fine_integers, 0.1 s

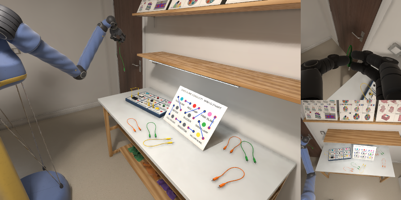R 955 -430 551, 75 13 -65, 16 -99 -1, 2, tips 0 -15 159, 15 9 160, -15 10 160. Base. Camera -559 -1193 691, 87 25 -42, 28 -96 1
95467,-43000,55076,-27745,-2220,-12802,175,0,-1452,15864,1517,937,16011,-1517,1009,15999,0,0,0

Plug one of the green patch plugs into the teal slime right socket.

95160,-43533,55238,-28115,-1513,-12653,0,0,-958,15571,1517,725,15898,-1517,645,15806,1,18,4
